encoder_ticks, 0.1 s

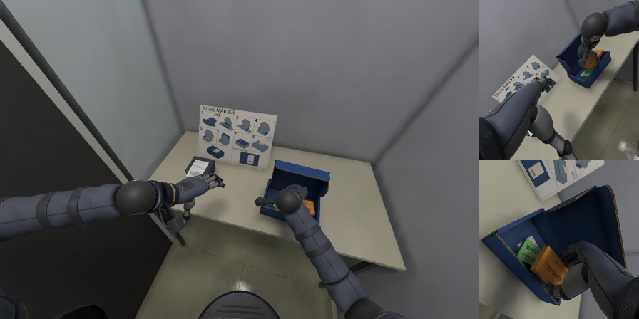R joints 9 12 -30 107 -25 -91 27, 487 -204 114, -6 -41 -91, 99 -15 0, 54, tips 16 13 125, 20 82 126, 4 82 125, -12 76 122, -28 78 109. L joints 58 66 -81 139 37 -49 47, 395 128 253, 8 -13 -99, -77 62 -14, 96, tips 15 34 108, 21 -127 109, 4 -128 110, -13 -128 106, -30 -123 86. Torso joints 815. Base. Camera 131 4 747, 68 4 -73, 5 -100 0
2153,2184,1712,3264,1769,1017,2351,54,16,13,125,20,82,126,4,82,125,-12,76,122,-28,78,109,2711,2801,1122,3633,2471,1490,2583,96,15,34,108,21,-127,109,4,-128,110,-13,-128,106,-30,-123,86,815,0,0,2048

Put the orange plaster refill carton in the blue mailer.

2216,2194,1673,3170,1805,1044,2400,39,16,24,124,20,74,125,4,77,125,-12,76,122,-28,78,109,2711,2801,1122,3633,2471,1489,2583,96,15,35,107,21,-127,109,4,-128,110,-13,-129,106,-30,-123,85,815,0,0,2048
